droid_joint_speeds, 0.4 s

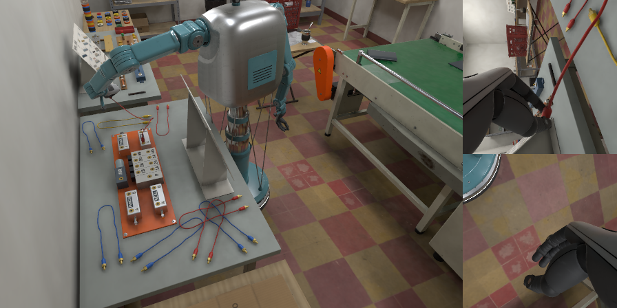R joints -14 17 -9 35 2 -23 8, -21 -416 524, -68 -22 -70, 73 -11 -67, 25, tips 15 27 124, 21 67 125, 4 67 126. L joints 16 87 -56 71 5 51 4, 398 546 934, 71 3 -70, -15 98 -10, 1, tips 11 -35 124, 16 -58 126, 7 -45 63. Torso joints 390. Base. Camera -1089 941 1795, 58 -47 -67, -63 -78 2

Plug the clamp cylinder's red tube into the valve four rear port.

[0.00, 0.00, 0.00, 0.00, 0.00, 0.00, 0.00, 0.74, 0.000, 0.000, 0.000, 0.000, 0.000, 0.000, 0.000, 0.000, 0.000, 0.31, -0.29, 0.09, -0.46, -0.26, -0.33, 0.52, 1.00, 0.002, -0.002, -0.001, 0.001, 0.003, -0.001, 0.000, 0.000, 0.000, 0.000, 0.000, 0.000, 0.000]
